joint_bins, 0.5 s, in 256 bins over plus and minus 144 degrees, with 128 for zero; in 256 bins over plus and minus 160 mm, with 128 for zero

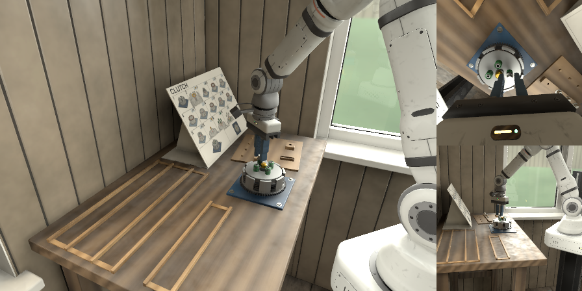R joints 78 22 115 0 43 -82, 154 -456 105, 0 0 -100, 7 -100 0, 21. Torso joints 504. Base. Camera 540 220 507, -31 -84 -44, -94 34 1

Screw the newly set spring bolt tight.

128 128 128 128 128 90 50 128 128 128 128
